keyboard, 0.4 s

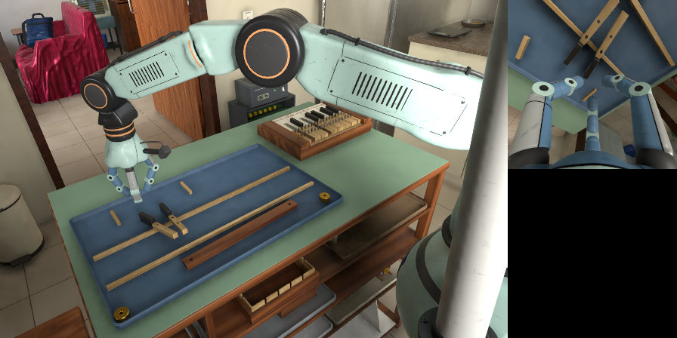R -295 484 666, -1 100 1, -66 1 -75, 33, tips 0 -24 146, 21 12 146, -21 12 147. Base. Camera 1415, -3 55 84, 100 5 0

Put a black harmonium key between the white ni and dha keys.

> a2 f43 w2 x1
